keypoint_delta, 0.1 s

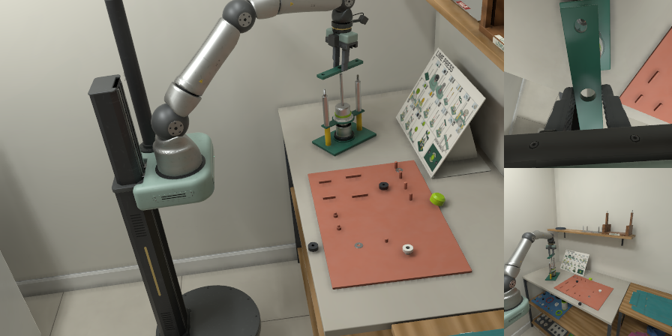R 199 791 1812, -9 99 -5, 55 1 -84, 32. Base. Camera 1086, -7 54 84, 99 13 0

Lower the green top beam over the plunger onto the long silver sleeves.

R500505502505500489495500506 B500500500
